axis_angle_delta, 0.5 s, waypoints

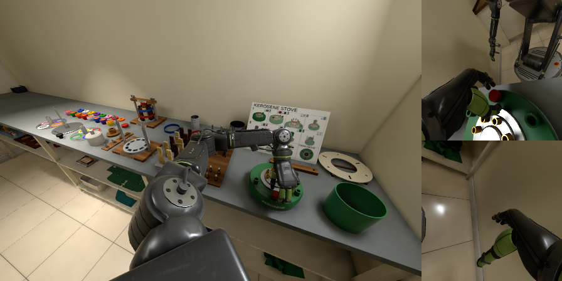R 224 -325 511, -10 -20 -97, 99 7 -12, 96, tips 15 -12 123, 21 106 124, 4 106 125, -13 107 122, -28 104 102. L 430 286 948, 1 -2 -100, 33 95 -1, 45, tips 15 -17 124, 24 -76 125, 6 -77 125, -10 -40 64, -21 -39 58. Base. Head 66 35. Camera 57 82 1438, 33 75 -57, 92 -40 0

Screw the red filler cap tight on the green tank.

right position: 0.0 0.0 0.0; thumb: 0.0 0.0 0.0; index: 0.0 0.0 0.0; ring: 0.0 0.0 0.0
left position: -0.2 0.0 -0.1; rotation: 0.00 0.01 1.00 46.7; gripper: 4.5; thumb: 0.0 0.0 0.0; index: 0.0 0.0 0.0; middle: 0.0 0.0 0.0; ring: 0.0 0.0 0.2; little: 0.0 0.0 0.1
base: 0.0 0.0 0.0
